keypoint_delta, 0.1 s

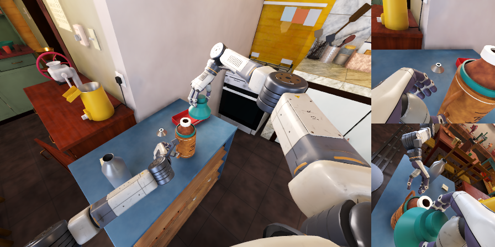R 72 399 584, 0 100 0, -84 0 -54, 56, tips 15 11 124, 24 82 125, 7 83 125, -10 43 56, -22 42 51. L -63 577 433, 47 70 54, 76 0 -66, 44, tips 15 -17 125, 21 -76 125, 4 -76 125, -12 -77 122, -28 -79 109. Base. Head -21 43. Camera 1470, 0 68 73, 100 0 0

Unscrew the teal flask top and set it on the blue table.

R527517522492500483508500517t502530494i498484498m500485497r500500500l501499500 L476463497512488504506488510t500500500i500500500m500500500r500500500l500501500 B500500500 E500500
